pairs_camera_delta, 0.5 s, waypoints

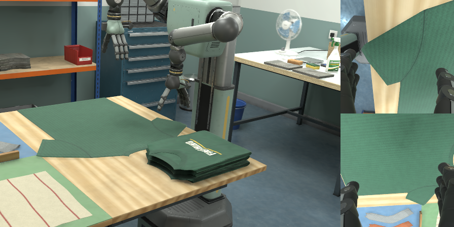R -253 -267 1972, -8 94 32, 63 30 -72, 126, tips 0 -75 145, 23 74 147, 0 74 147, -23 74 147. L 11 -39 2049, -9 93 35, -78 15 -60, 126, tips 0 76 145, 23 -74 147, 0 -74 147, -23 -74 147. Base. Camera 733, 8 -94 -32

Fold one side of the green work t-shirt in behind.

R: position x=+0 y=+1 z=+1 rotation rx=+0.0 ry=+0.0 rz=-0.1 | L: position x=+2 y=+3 z=-6 rotation rx=-2.0 ry=-0.9 rz=-1.1 | base forward=+0 left=+0 turn_left=+0.0
